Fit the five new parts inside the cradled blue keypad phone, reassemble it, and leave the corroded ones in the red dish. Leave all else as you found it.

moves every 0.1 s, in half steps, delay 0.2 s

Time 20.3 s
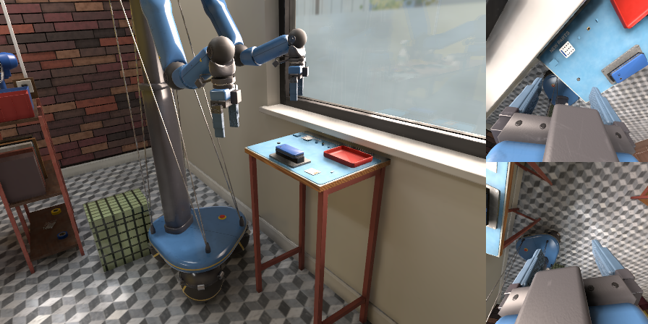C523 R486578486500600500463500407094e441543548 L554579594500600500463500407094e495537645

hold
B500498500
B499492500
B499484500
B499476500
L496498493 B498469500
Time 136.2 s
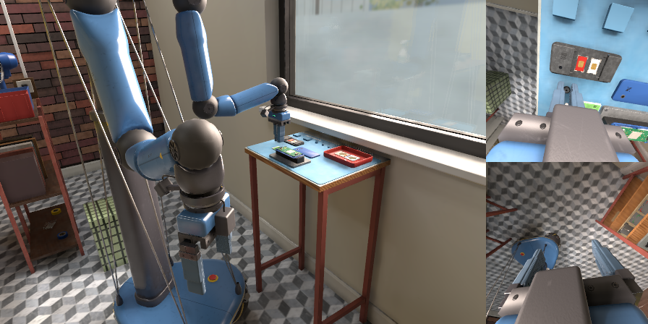C523 R484601362500600500463500407094e438566424 L534619584500600500553500415014e462573553

L506460429
L506478414
L508492409
L507502410
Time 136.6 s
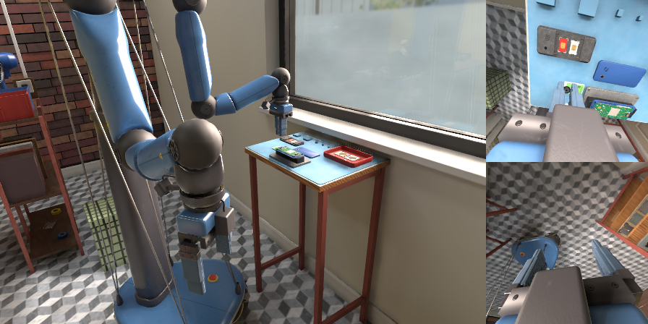C523 R484601362500600500463500407094e438566424 L535612568500600501553501415014e460573551

L506510416
L505514433
L503514455
L503510476
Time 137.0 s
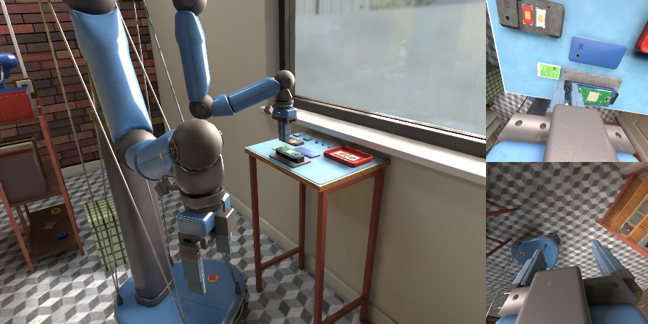C523 R484601362500600500463500407094e438566424 L536613552500600501553501415014e459573551

L501504490
L501500498
hold
hold
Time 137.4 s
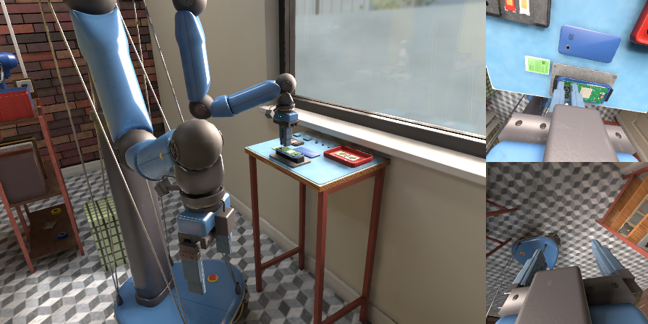C523 R484601362500600500463500407094e438566424 L537615549500600500553500415014e459573551

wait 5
L500504500
L498508499
L498508499
L500508500
L500508500
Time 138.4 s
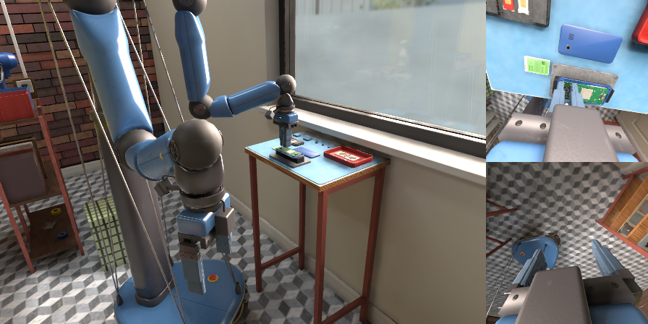C523 R484601362500600500463500407094e438566424 L537616549500600500553500415014e458573551

L500506500
L500504500
hold
hold
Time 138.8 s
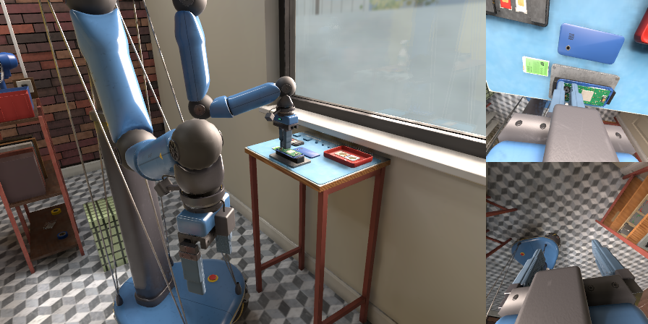C523 R483601362500600500463500407094e438566424 L537617549500600500553500415014e458573551

hold
hold
hold
L500500500
L500500500500500500510
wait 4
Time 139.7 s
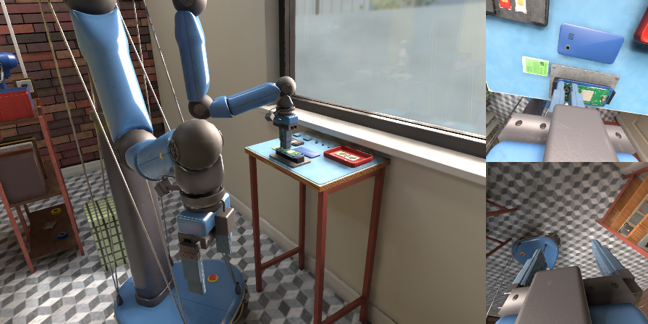C523 R484601362500600500463500407094e438566424 L537617549500600500553500415024e458573551

hold
L499488502500502500500
L501476504500504500539
L504476514500514500500
L507482525500528500500
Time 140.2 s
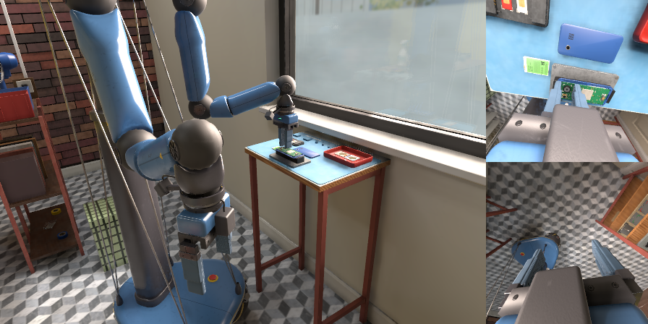C523 R484601362500600500463500407094e438566424 L537614550500600500551500414045e459573551

L511492541500546500500
L515498555500562500500
L517500561500570500500
L517502563500572500500
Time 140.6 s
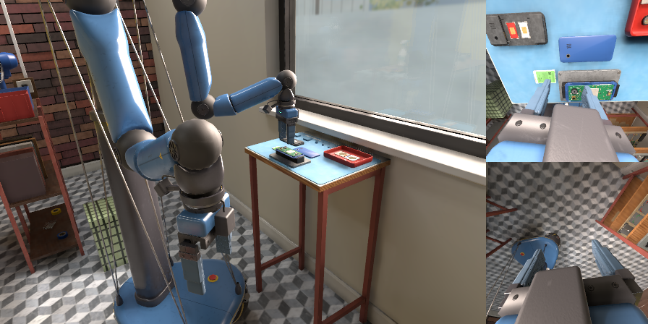C523 R484601362500600500463500407094e438566424 L539612558500600500521500402063e462573551

L517508563500574500500
L517514563501574498500
L517520563502574499500
L517524561502572501500
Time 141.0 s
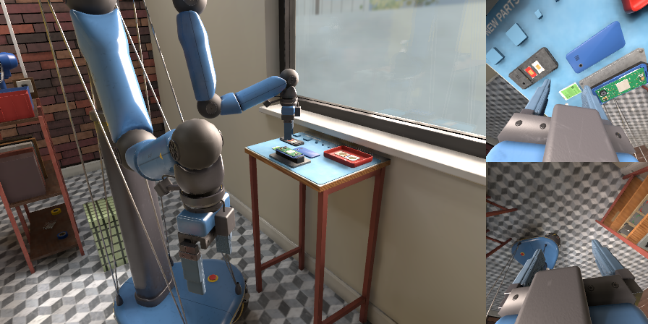C523 R484601362500600500463500407094e438566424 L544615574500600499459499409063e467572553

L516524559500568500500
L513522554500562500500
L512514539502546499500
L506508523502528499500
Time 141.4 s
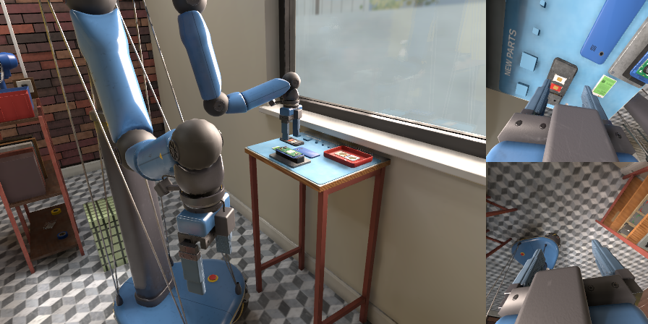C523 R484601362500600500463500407094e438566424 L547620585500600499423499436063e473571557

L502504509500512500500
L499500502500504500500
hold
hold
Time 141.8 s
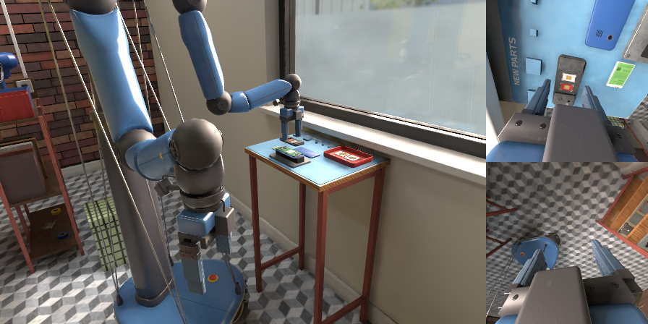C523 R484601362500600500463500407094e438566424 L548621588500600500415500447063e474571558

hold
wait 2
L500514500
L501528498500500500493
L501524498
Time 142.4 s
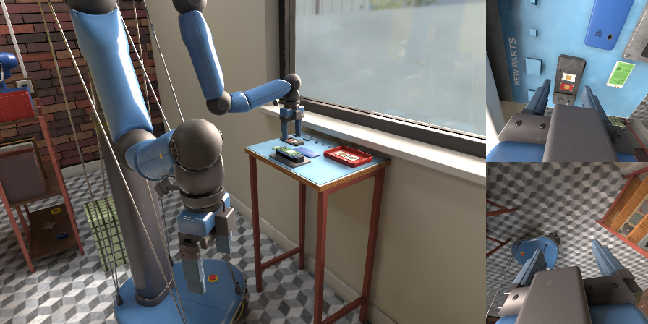C523 R484601362500600500463500407094e438566424 L548622588500600500415500447063e474571558

L500512500
hold
L498500499500500500493
L500500500500500500493
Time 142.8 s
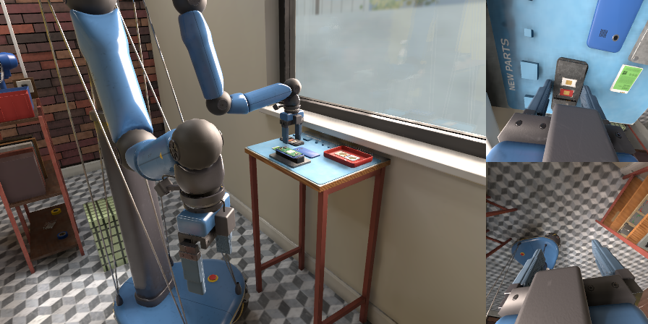C523 R484601362500600500463500407094e438566424 L548626588500600500415500447056e474571558

L500500500500500500493
hold
L500500500500500500493
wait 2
L500486500500500500490
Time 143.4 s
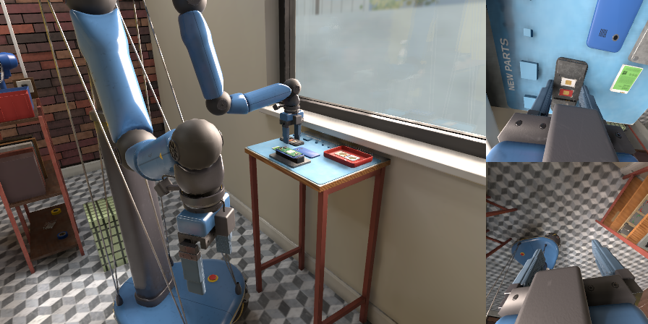C523 R484601362500600500463500407094e438566424 L548626588500600500415500447051e474571558

L499472496
L497452482
L492438462
L489446438
L486466419
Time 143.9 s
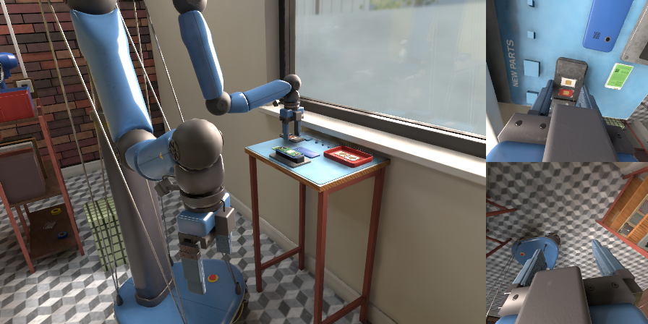C523 R484601362500600500463500407094e438566424 L547618585500600500415500447051e473571556

L483484408
L484496404
L484504404
L484506406
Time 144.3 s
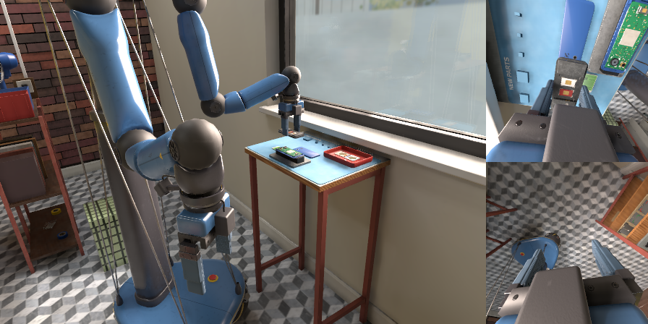C523 R484601362500600500463500407094e438566424 L544611564500600501415500447051e467572552

L485512410
L486518419
L490516441
L494512465
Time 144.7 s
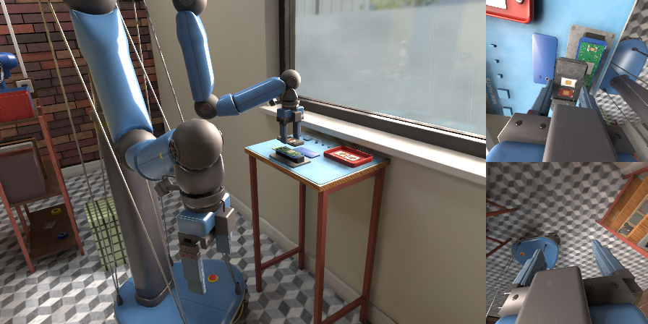C523 R484601362500600500463500407094e438566424 L540613544500600501415500447051e463573551

L496506484
hold
hold
L500506500
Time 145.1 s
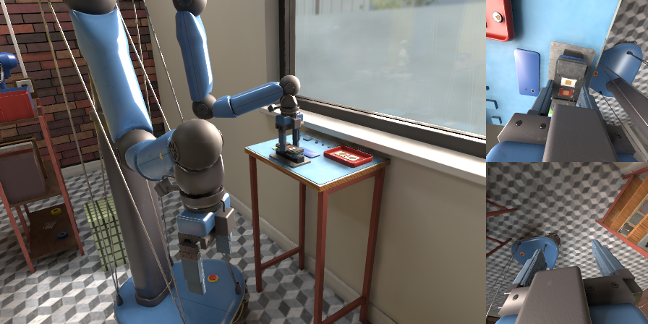C523 R484601362500600500463500407094e438566424 L539615540500600500415500447051e462573551

L500512500
L500512500
L500508500
L500506500
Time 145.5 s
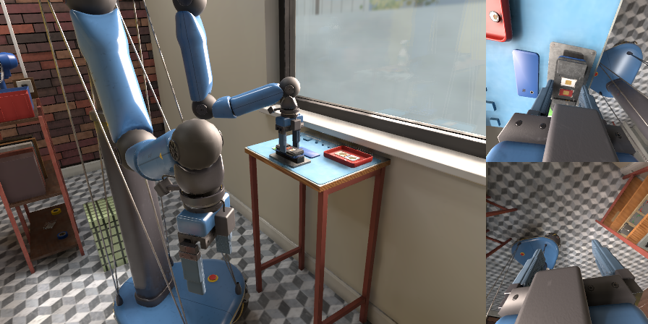C523 R484601362500600500463500407094e438566424 L539617540500600500415500447051e461573551

L500506500
hold
hold
L498508499
L496514501
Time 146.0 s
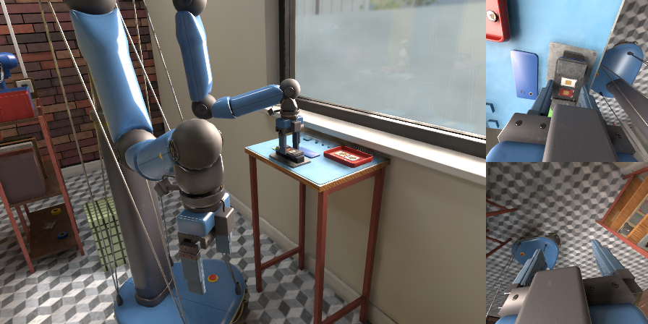C523 R483601362500600500463500407094e438566424 L539618540500600500415500447051e461573551

L496520501
L494524500
L494526500
L493528502
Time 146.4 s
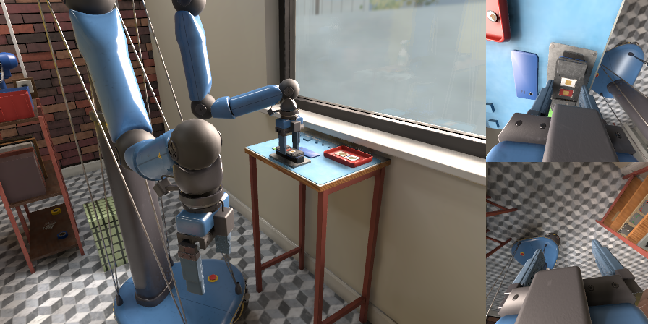C523 R483601362500600500463500407094e438566424 L539618540501600500415501447051e461573551

hold
hold
L496518501
L498510501
L498504499
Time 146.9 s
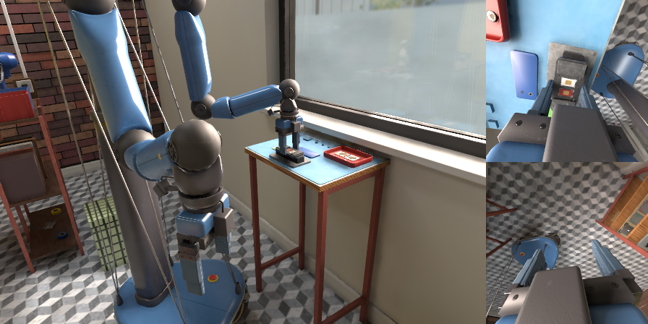C523 R483601362500600500463500407094e438566424 L539618540501600500415501447051e461573551

L500498500
L500496500
hold
hold
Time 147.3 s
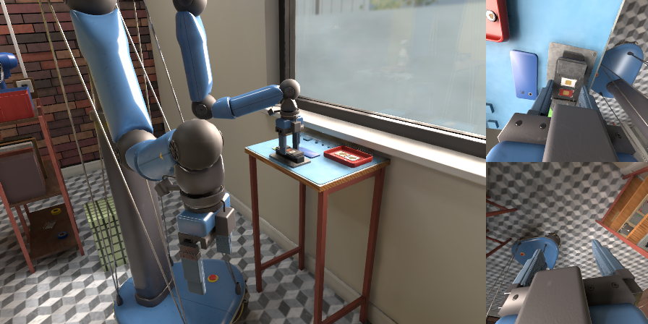C523 R484601362500600500463500407094e438566424 L539618540500600500415500447051e461573551

L500496500500500500510
L500496500500500500508
hold
hold
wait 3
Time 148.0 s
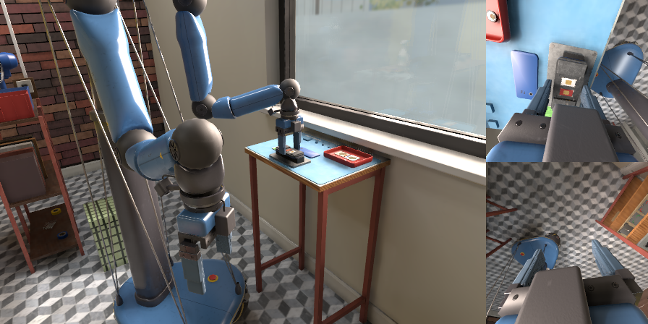C523 R483601362500600500463500407094e438566424 L539618540500600500415500447059e461573551

hold
L500488500
L499476502500500500486
L497474503
L495480511
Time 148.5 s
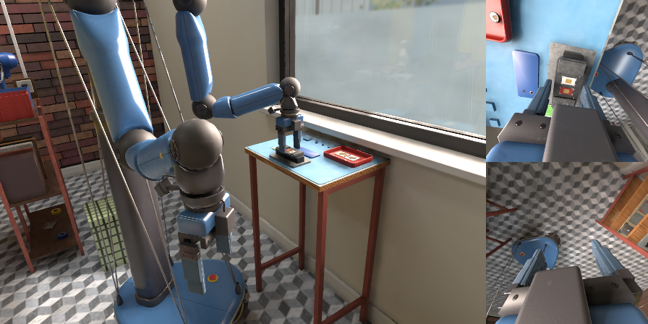C523 R484601362500600500463500407094e438566424 L540615540500600500415500447059e462573551

L490488533
L484496556
L477500579
L473502592
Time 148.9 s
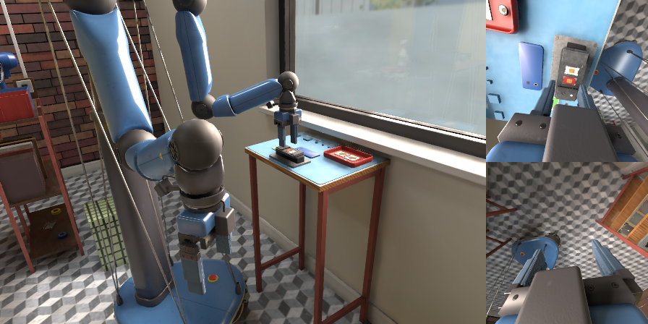C523 R484601362500600500463500407094e438566424 L537612549500600500415500447045e460573551

L475510584
L481522565
L488536540
L495544517
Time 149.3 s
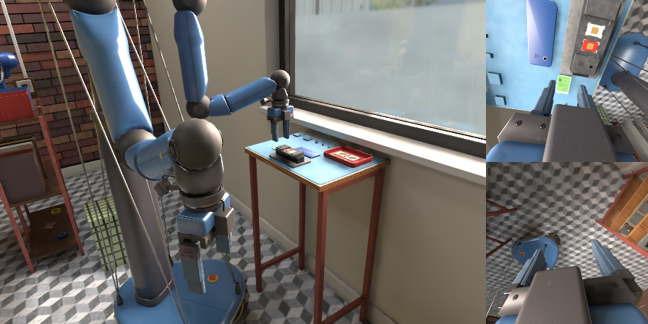C523 R483601362500600500463500407094e438566424 L532616566500600499415500447045e455573551

L499534504
L500522500
hold
hold
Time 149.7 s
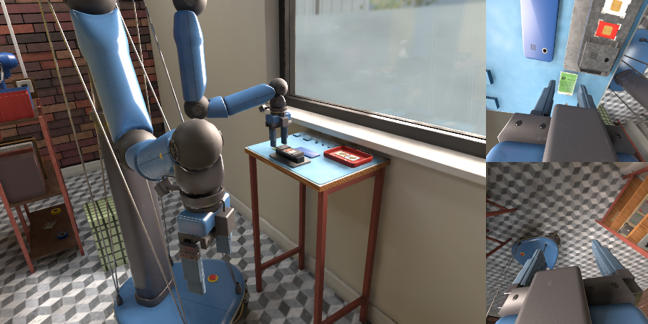C523 R484601362500600500463500407094e438566424 L532622567500600500415500447045e454573550

L500500500
hold
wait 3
L498508499
L498516499500500500493
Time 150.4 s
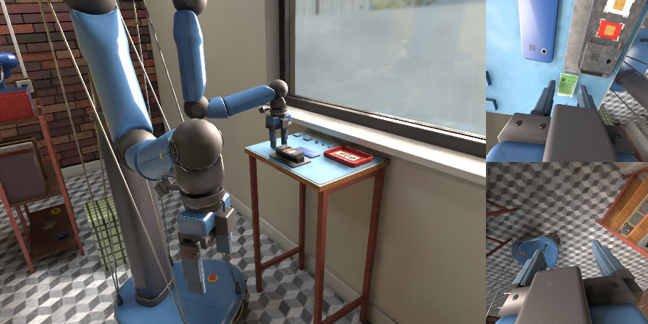C523 R484601362500600500463500407094e438566424 L532623567500600500415500447045e454573550

L500514500
L500508500
L500504500
L500502500500500500493
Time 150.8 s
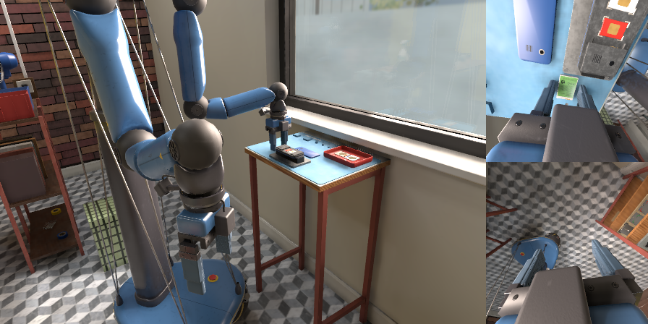C523 R484601362500600500463500407094e438566424 L532625567500600500415500447038e454573550

hold
L500500500500500500493
hold
L500500500500500500493
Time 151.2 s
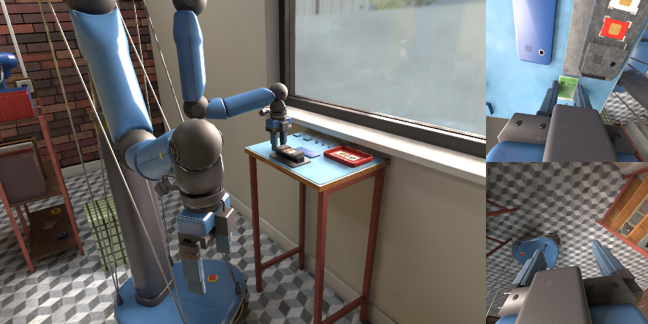C523 R484601362500600500463500407094e438566424 L532626567500600500415500447033e454573550

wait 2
L500488500500500500490
L500472500
L500448500
L501434498
L504444487
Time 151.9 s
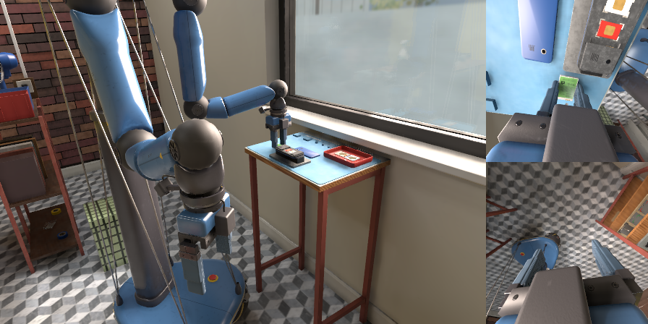C523 R484601362500600500463500407094e438566424 L532617567500600500415500447033e454573550

L509460469
L519480441
L526496418
L529508408
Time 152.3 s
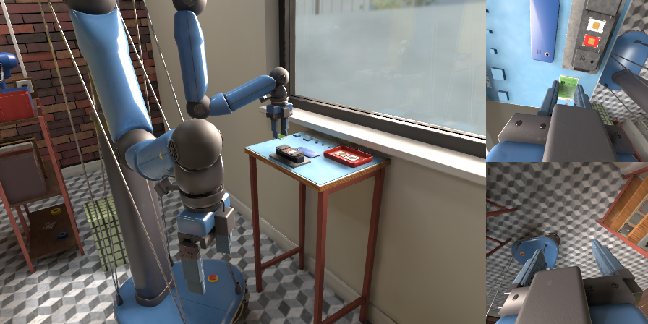C523 R483601362500600500463500407094e438566424 L534610559500600500415500447033e457573551

L528516412
L520518433
L512514458
L506508481
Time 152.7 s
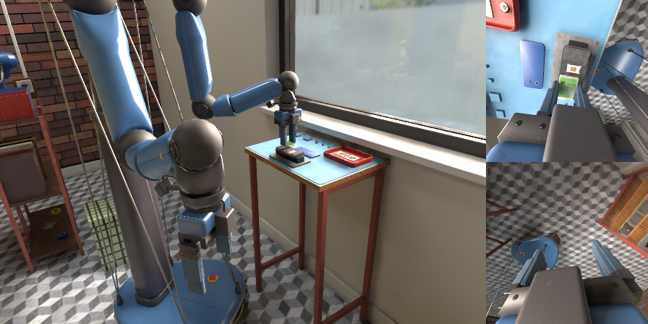C523 R484601362500600500463500407094e438566424 L539613541500600501415500447033e462573551

hold
hold
hold
L500504500
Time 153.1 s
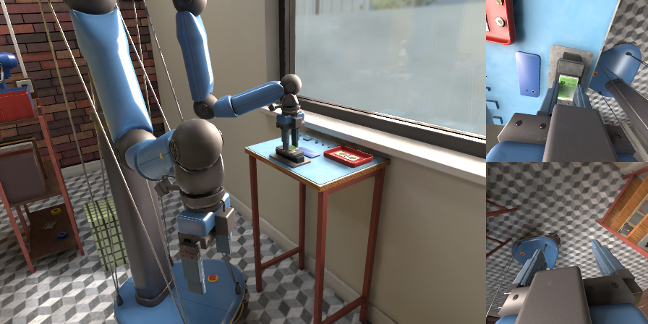C523 R484601362500600500463500407094e438566424 L540614539500600500415500447033e463573550

L500508500
L500506500
L500504500
L498504499
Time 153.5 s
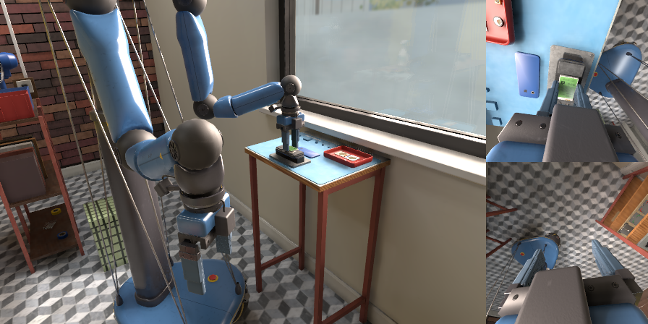C523 R484601362500600500463500407094e438566424 L540615538500600500415500447033e463573550

L498506499
hold
hold
L498508501
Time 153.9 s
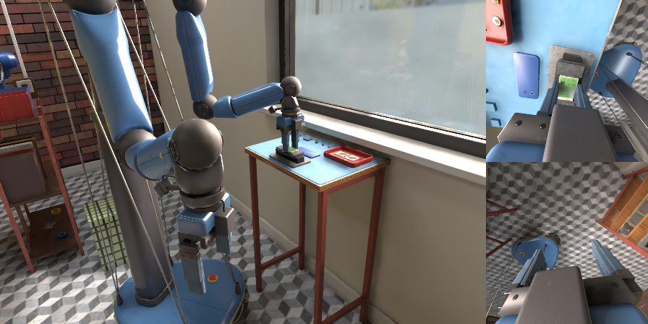C523 R483601362500600500463500407094e438566424 L540616538500600500415500447033e463573550

L498512501
L498516501
L496518501
L496518501
hold
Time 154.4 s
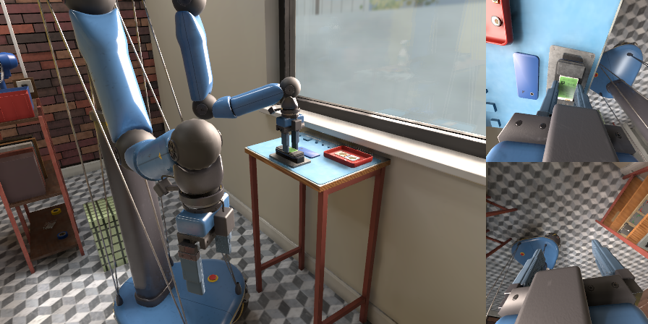C523 R483601362500600500463500407094e438566424 L540616538501600500415501447033e462573550

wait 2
L498512501
L498506501
L499504502
L500502500
hold
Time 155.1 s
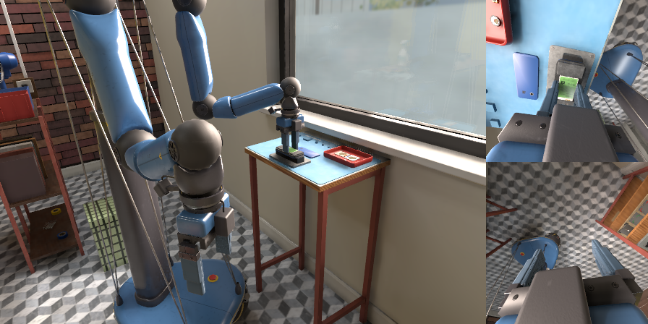C523 R484601362500600500463500407094e438566424 L540616538500600500415500447033e462573550

hold
L500502500500500500510
L500502500500500500508
hold
hold
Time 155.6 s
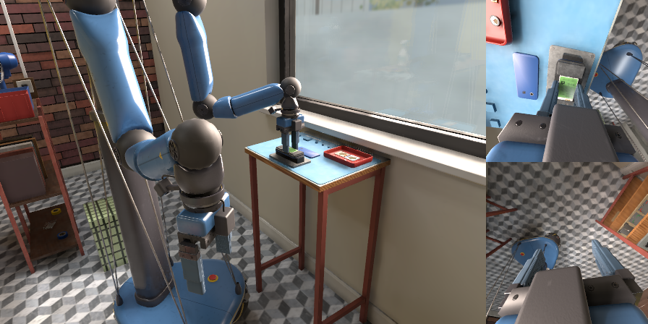C523 R483601362500600500463500407094e438566424 L540617538500600500415500447040e462573550

hold
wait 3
L499486502
L503474505500500500522
L518474516
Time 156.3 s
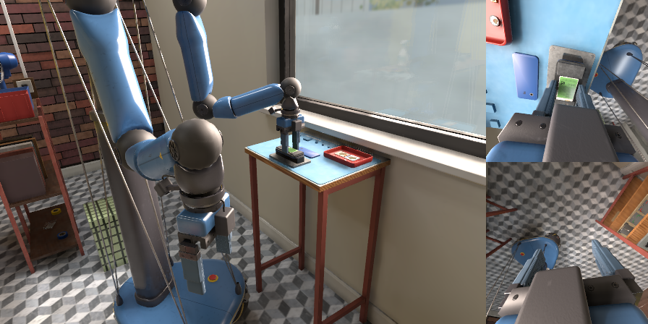C523 R484601362500600500463500407094e438566424 L540616539500600500415500447041e462573550

L535480531
L555490547
L566500559
L560512553
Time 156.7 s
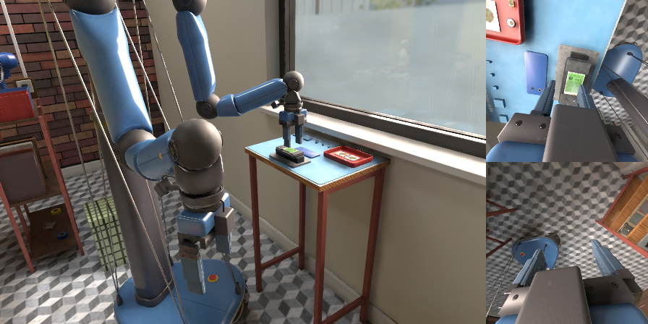C523 R483601362500600500463500407094e438566424 L547611545500600500415500447063e470572550

L543524538
L521536521
L507542506
L500536500
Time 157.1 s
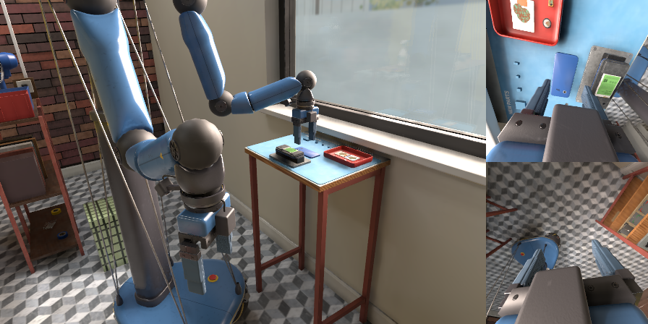C523 R484601362500600500463500407094e438566424 L557617554500600500415499447063e479570552

L498522499
L498510499
hold
L500500500
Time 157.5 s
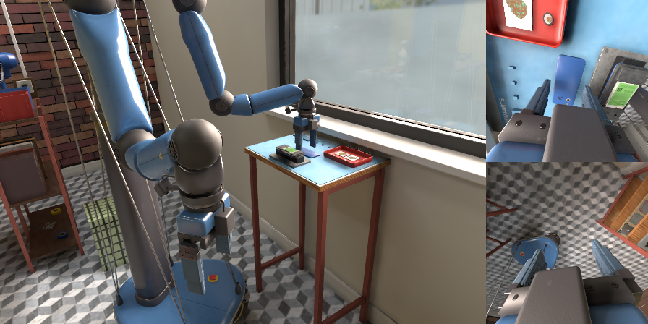C523 R483601362500600500463500407094e438566424 L557622554500600500415500447063e478571552

hold
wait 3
L500510500
L500518500500500500493
L500516500
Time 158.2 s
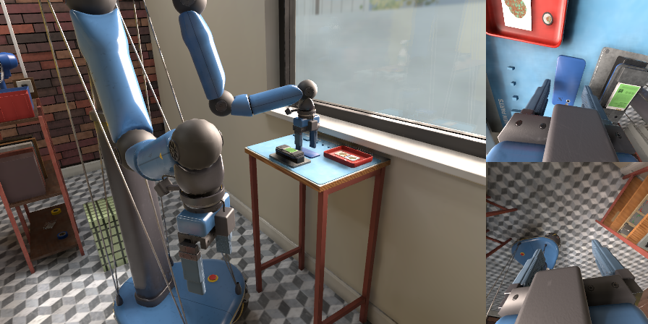C523 R484601362500600500463500407094e438566424 L557623554500600500415500447063e478571552

L500510500
L500504500
L500500500500500500493
L500500500500500500493
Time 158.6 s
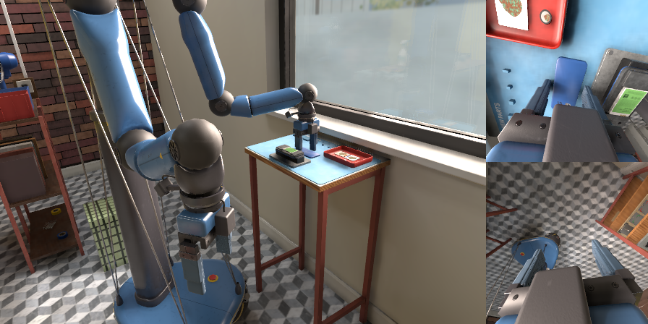C523 R484601362500600500463500407094e438566424 L557626554500600500415500447056e477571552

L500500500500500500493
hold
L500500500500500500493
hold
hold
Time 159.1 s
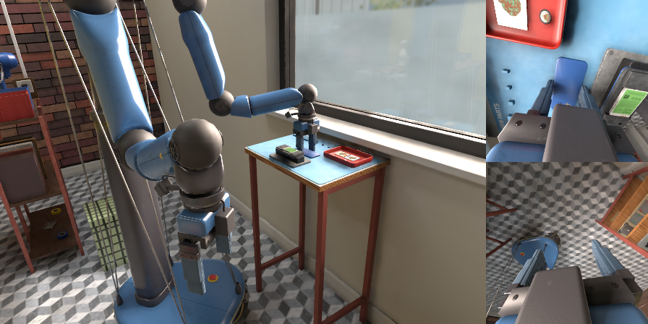C523 R484601362500600500463500407094e438566424 L557626554500600500415500447051e478571552

L500486500500500500490
L500472500
L497452497
L492438493
L473450479
L452470465
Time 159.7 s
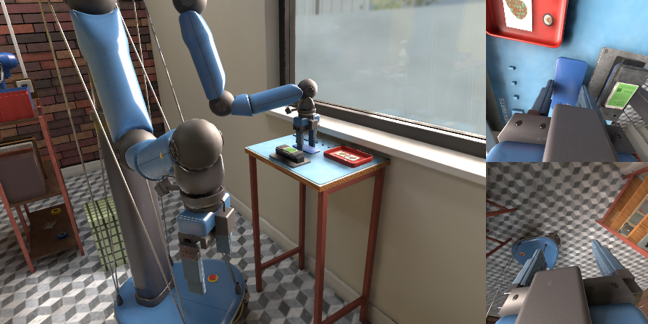C523 R484601362500600500463500407094e438566424 L557618553500600500415500447051e478571551

L437488452
L432500447
L445508459
L466512475
